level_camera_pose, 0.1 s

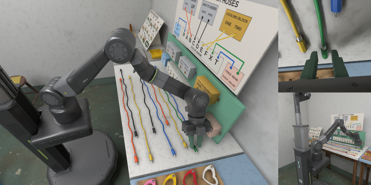R 254 613 313, 9 90 -43, 98 0 19, 25. Base. Camera 1439, 0 68 74, 100 0 0
R564653328509590457598500519025 B500500500

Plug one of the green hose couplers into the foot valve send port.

R564655328
